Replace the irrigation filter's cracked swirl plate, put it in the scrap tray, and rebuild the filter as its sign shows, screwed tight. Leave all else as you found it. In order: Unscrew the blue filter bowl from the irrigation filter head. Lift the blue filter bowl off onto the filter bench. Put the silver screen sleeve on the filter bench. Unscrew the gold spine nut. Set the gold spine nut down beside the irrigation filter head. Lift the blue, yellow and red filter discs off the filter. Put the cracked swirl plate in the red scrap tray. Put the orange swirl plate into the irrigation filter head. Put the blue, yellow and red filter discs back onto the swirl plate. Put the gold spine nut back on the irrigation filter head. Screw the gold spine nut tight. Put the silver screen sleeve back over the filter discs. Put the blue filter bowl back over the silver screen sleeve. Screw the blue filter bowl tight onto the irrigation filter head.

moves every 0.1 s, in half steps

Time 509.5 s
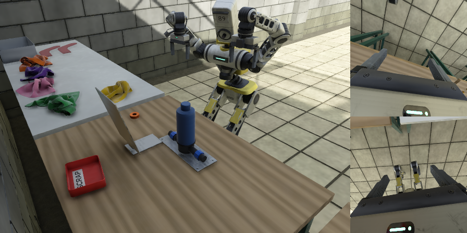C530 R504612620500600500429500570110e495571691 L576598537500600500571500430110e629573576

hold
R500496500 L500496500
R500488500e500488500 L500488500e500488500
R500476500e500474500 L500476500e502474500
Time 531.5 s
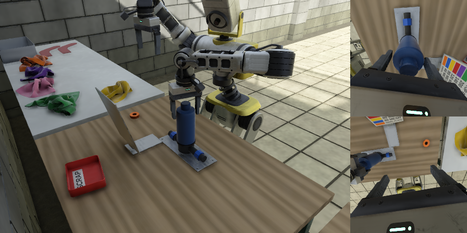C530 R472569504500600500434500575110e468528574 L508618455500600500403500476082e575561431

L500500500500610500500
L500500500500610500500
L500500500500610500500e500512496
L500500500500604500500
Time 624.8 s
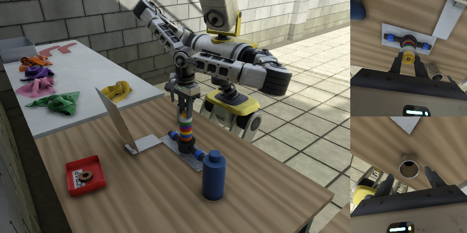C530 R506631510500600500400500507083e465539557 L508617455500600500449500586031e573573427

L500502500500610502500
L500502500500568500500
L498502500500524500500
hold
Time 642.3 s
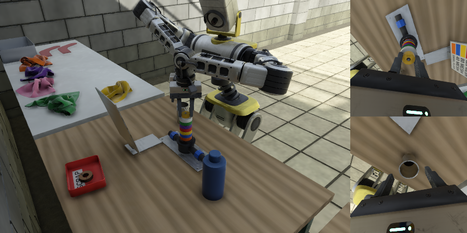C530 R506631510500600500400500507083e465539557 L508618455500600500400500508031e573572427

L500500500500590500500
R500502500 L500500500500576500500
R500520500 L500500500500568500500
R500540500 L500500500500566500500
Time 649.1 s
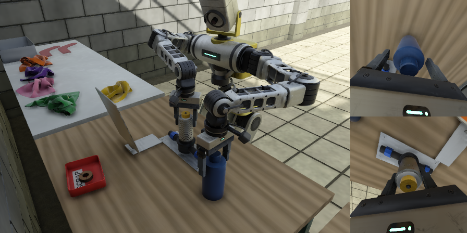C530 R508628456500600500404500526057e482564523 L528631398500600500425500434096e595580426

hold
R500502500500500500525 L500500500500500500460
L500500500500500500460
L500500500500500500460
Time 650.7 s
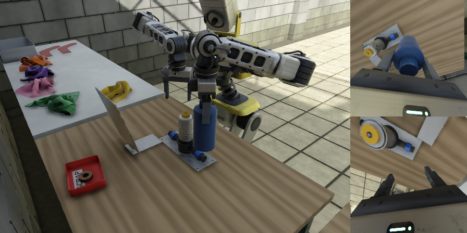C530 R500614486500600499404500526082e464550545 L521594418500600500501500400071e588565427

R474496604 L478450560500436500500e483450514
R474498600 L478456562500436500500e482452516
R474498596 L475462566500436500500e480458516
R480498578 L475468572500436500500e476466516
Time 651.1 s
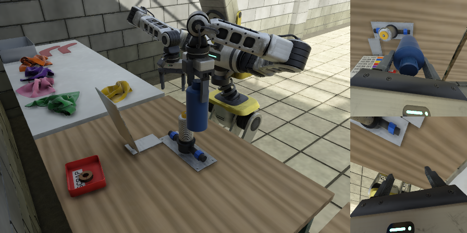C530 R495613505500600499404500526082e455546564 L516586430500600500542500409071e584555431

R487500551 L473476574502436500500e474468516
R493500527 L472486578502442500500
L470496581500452500500
L475504572500468502500
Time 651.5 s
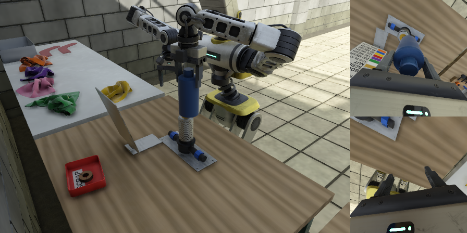C530 R493613512500600500404500526082e453547571 L509583450500600500578499437071e578549434

L483508551500484500500
L489508527502494500500
hold
L500500502
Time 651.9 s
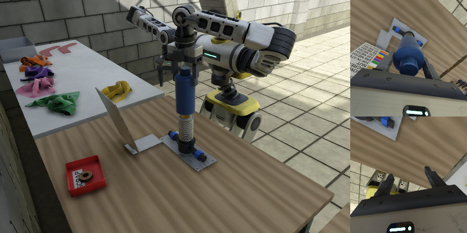C530 R493613512500600500404500526082e453547571 L508584455500600500581500441071e574548435

hold
hold
L500504500
L502514500
L502528500
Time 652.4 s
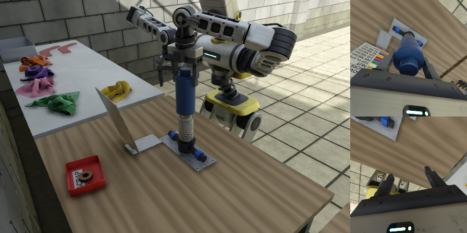C530 R493613512500600500404500526082e453547571 L508586455500600500581500441071e575548435

L500540500
L500550500e505514492
L500558500e507514493
L500570500
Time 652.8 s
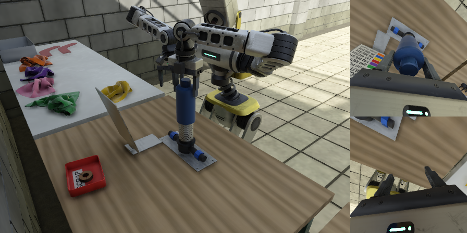C530 R493613512500600500404500526082e453547571 L508597455500600500581500441071e576552433

L500580500
L500574500
L500560500
L500542500
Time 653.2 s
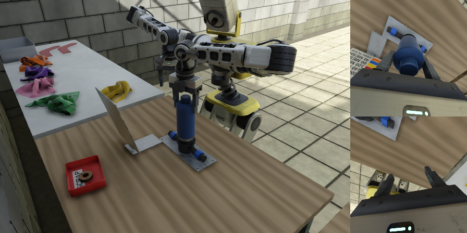C530 R493613512500600500404500526082e453547571 L508612455500600500581500441071e575558430

L502528500
L500512500
hold
L502502502
hold
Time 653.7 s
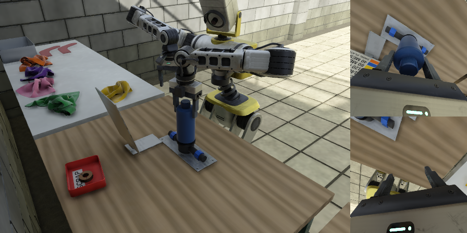C530 R493613512500600500404500526082e453547571 L508616455500600500581500441071e575560430

L502502502500506500500
L502502502500544500500
L502502502500586500500e500506498
L502502500500606500500
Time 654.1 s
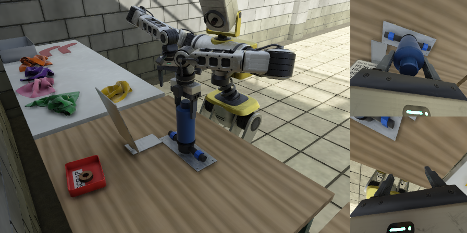C530 R493613512500600500404500526082e453547571 L508616455500600500558500419071e575560430

L502502500500608500500
L502502500500608500500e498512496
R500500500 L502502500500608500500
L502502500500608500500
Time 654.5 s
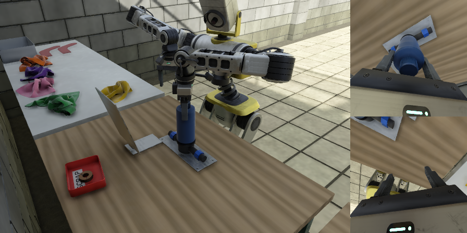C530 R493613512500600500404500526082e453546571 L508616455500600500481500402071e575563429

L502502500500608500500e502512496
L502502500500608500500
L502502500500608500500
L502502500500608500500e498510498
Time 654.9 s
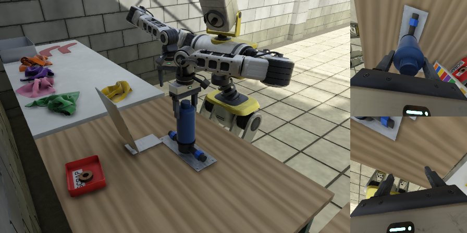C530 R493613512500600500404500526082e453547571 L508616455500600500421500439071e574566428

L502502500500608500500
L502502500500608500500
L500502500500608500500e498510498
L500502500500608500500
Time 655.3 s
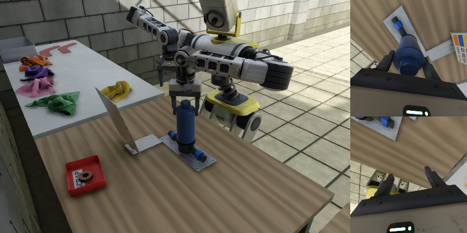C530 R493613512500600500404500526082e453547571 L508616455500600500403500526071e574568428

L500502500500606500500
L500502500500606500500e500508498
L500502500500608500500
L500502500500608500500
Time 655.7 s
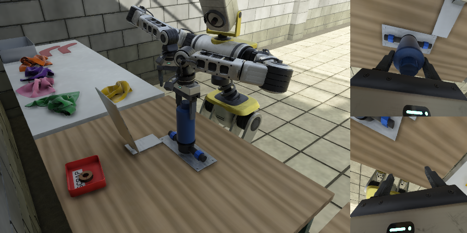C530 R493613512500600500404500526082e453547571 L508616455500600500452500588071e573570427

L500502500500600500500e502506498
L500502500500562500500
L500502500500522500500
hold
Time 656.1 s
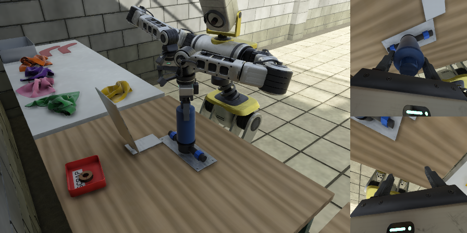C530 R493613512500600500404500526082e453547571 L508617455500600500498500600071e573571427

hold
L500502500500498500511
L500502500500490500500
L500502500500450500500
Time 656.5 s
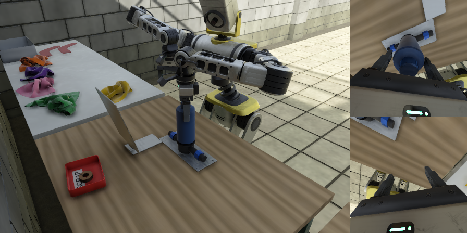C530 R493613512500600500404500526082e453547571 L508617455500600500496500600082e573571427

L500500500500410500500
L500500500500394500500e502488502
L500500500500390500500
L500498500500390500500
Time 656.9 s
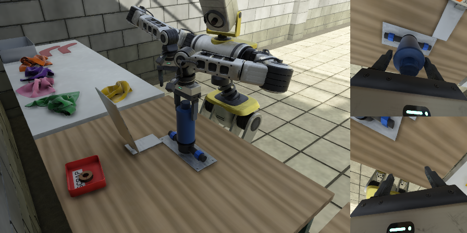C530 R493613512500600500404500526082e453547571 L508617455500600500429500570082e574570427

L498498500500390502500e502488502
L498500500500390500500
L500500500500390500500
L500500500500390500500e504488502
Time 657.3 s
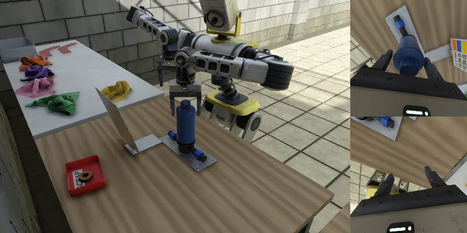C530 R493613512500600500404500527082e453547571 L508617455500600500400500495082e574568427

L502500500500390500500
L500500502500390500500
L500500500500390500500e500486504
L500498500500390500500
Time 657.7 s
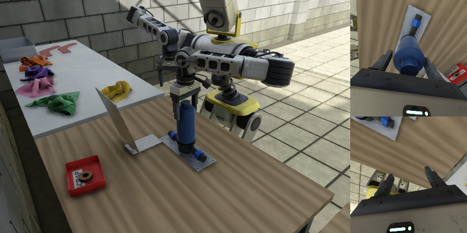C530 R493613512500600500404500526082e453547571 L508617455500600500437500423082e575565428

L500498500500390500500
L500500500502390500500e502486504
L500502500502390500500
L500500500500390500500
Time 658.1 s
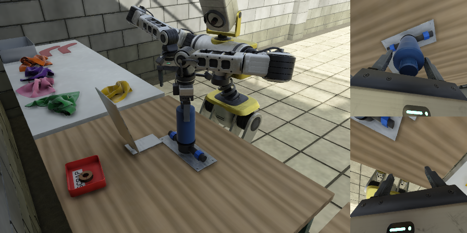C530 R493613512500600500404500526082e453547571 L508617455500600500515500401082e575562429

L500500500500390500500e502486504
L500500500500390500500
L500498500500390500500
L500500500500390500500e501484506
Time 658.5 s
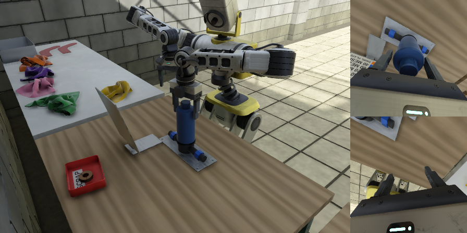C530 R493613512500600500404500526082e453547571 L508617455500600500583500445082e575560430

L500500500500390500500
L500500500500390500500
L500500500500398500500e501484506
L500500500500430500500
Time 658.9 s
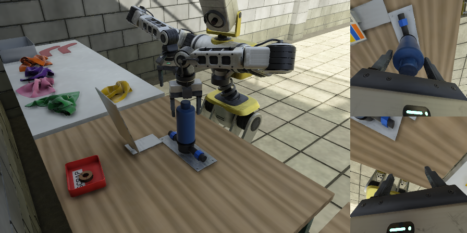C530 R493613512500600500404500526082e453547571 L508617455500600500597500522082e575556431

L500498500500466500460
L500500500500490500460
L502500500500508500460
L502500500500550500490
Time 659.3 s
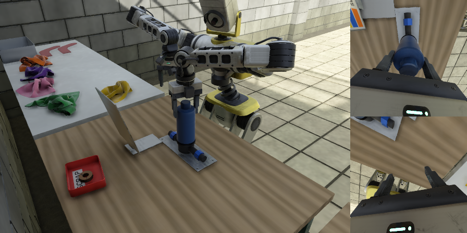C530 R493613512500600500404500526082e453547571 L508617455500600500593500536071e575556431

L500500500500590500490
L500500500500610500490e501512494
L500500500500612500500
L500500500500612500500
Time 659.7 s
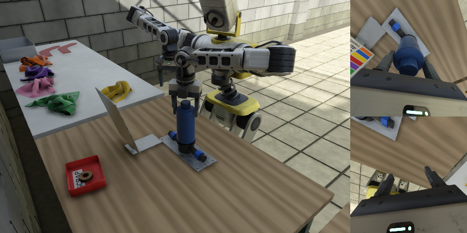C530 R493613512500600500404500526082e453547571 L508617455500600500592500461071e575559430

L500500500500612500500e498514496
L500500500500612500500
L500500500500614500500
L500500500500614500500e498508498
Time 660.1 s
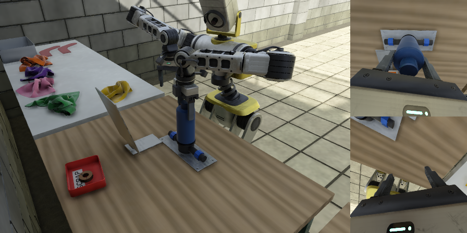C530 R493613512500600500404500526082e453547571 L508617455500600500531500405071e575562429

L500500500500612500500
L500500500500612500500
L500500500500612500500
L500500500500612500500e498508498
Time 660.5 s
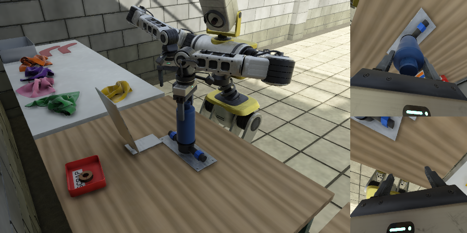C530 R493613512500600500404500526082e453547571 L508617455500600500449500414071e575565428

L500500500500612500500
L500500500500614500500
L500500500500614500500e498510498
L500500500500612500500
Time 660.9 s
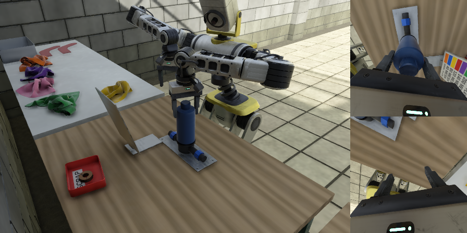C530 R493613512500600500404500526082e453547571 L508617455500600500402500482071e574567428

L500500500500612500500
L502500500500612500500e500510498
L502500500500612500500
L502500500500612500500e502506498
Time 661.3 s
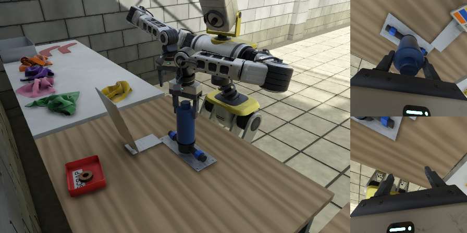C530 R493613512500600500404500526082e453547571 L508617455500600500422500562071e574570427

L502500500500614500500
L502500500500614500500
L502500500500604500500e500508498
L502500500500564500500
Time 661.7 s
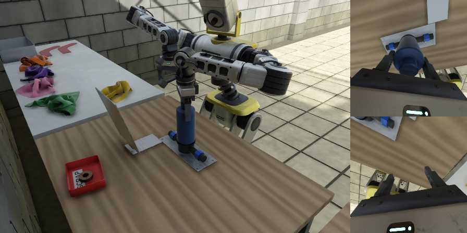C530 R493613512500600500404500526082e453547571 L508617455500600500493500600071e573572427

L502500500500524500500
hold
hold
L502500500500498500511
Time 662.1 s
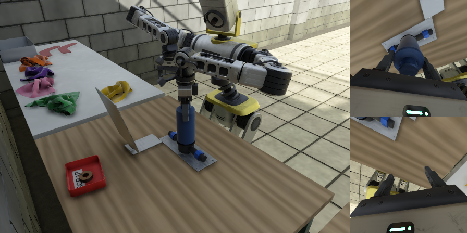C530 R493613512500600500404500526082e453547571 L508617455500600500504500600071e573572427

L502500500500488500500
L500500500500450502500
L500500500500410500500e502490502
L500500500500392500500
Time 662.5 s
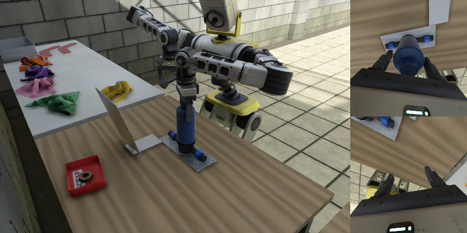C530 R493613512500600500404500526082e453547571 L508617455500600500478500598082e574571427

L500500500500390500500
L500500500500388500500e502488502
L500500500500388500500
L500500502500390500500
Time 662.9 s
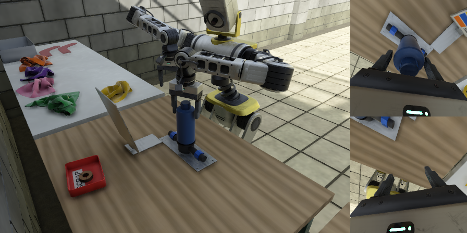C530 R493613512500600500404500526082e453547571 L508617455500600500408500539082e574569427

L500500500500390500500e502488502
L500500500500388500500
L500500500500388500500
L500500500500390500500e502488502
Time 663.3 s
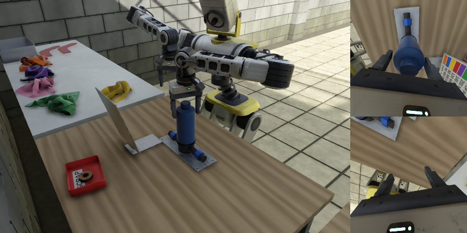C530 R493613512500600500404500527082e453547571 L508617455500600500410500457082e574567428

L500500500500390500500
L500500500500388500500
L500500500500388500500e502486504
L500500500500388500500
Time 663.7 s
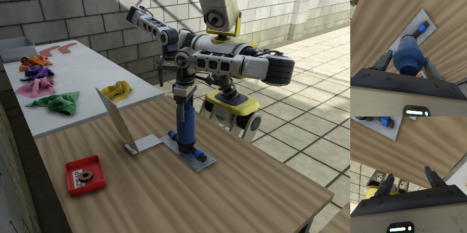C530 R493613512500600500404500526082e453547571 L508617455500600500472500404082e575564428

L500498500500390500500
L500500500502390502500e504486504
L500500500500388502500
L500500500500388500500
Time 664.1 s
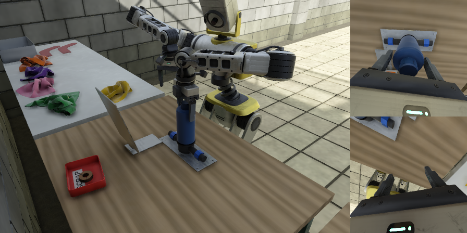C530 R493613512500600500404500526082e453547571 L508617455500600500553500415082e575561429

L500500500502390500500e499484506
L500500500502390500500
L500498500500388500500
L500500500500388500500
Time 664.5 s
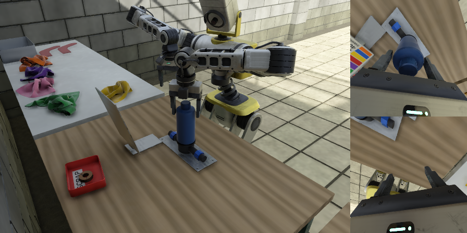C530 R493613512500600500404500526082e453547571 L508617455500600500596500472082e575558430

L500500500500396500500e501482506
L500500500500430500500
L500500500500466500460
L500502500500490500460
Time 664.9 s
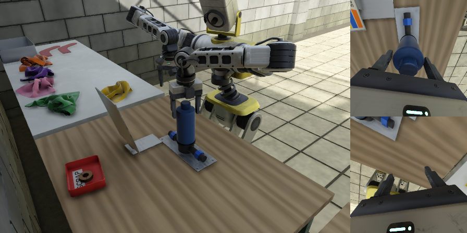C530 R493613512500600500404500527082e453546571 L508617455500600500593500536073e576556431

L500500500500508500460
L500500500500550500490
L500500500500590500490
L502500500500608500490e500512496
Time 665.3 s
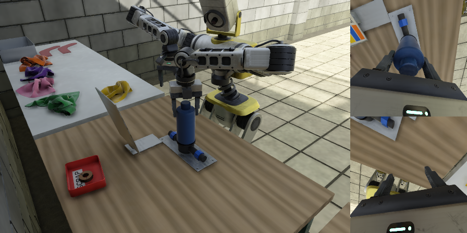C530 R493613512500600500404500526082e453547571 L508617455500600500600500502071e575558430

L502500500500612500500
L502500500500614500500
L502500500500614500500e498512496
L502500500500612500500
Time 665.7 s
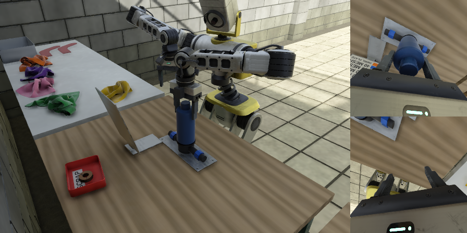C530 R493613512500600500404500526082e453547571 L508617455500600500567500426071e575561429

L502500500500612500500
L502500500500612500500
L502500500500612500500e498510498
L502500500500612500500
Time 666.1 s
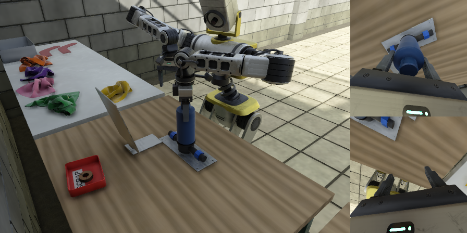C530 R493613512500600500404500526082e453547571 L508617455500600500489500401071e575564428

L502500500500612500500
L502500500500612500500e500508498
L502500500500614500500
L502500500500614500500
